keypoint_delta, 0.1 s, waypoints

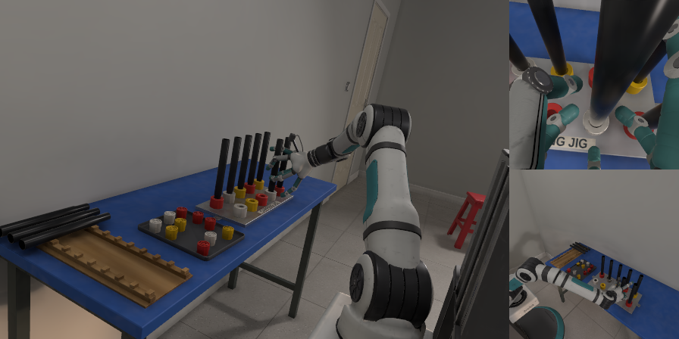R 134 359 1305, -74 57 36, 67 63 40, 86, tips 0 -34 146, 97 -32 140, 20 28 147, -50 68 147, -25 -8 147. Base. Camera 475, 4 26 96, 99 -17 0

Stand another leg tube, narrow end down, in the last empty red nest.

R538493477503503501497497497t500500499i500500500m500500500r500500500l500500500 B500500501
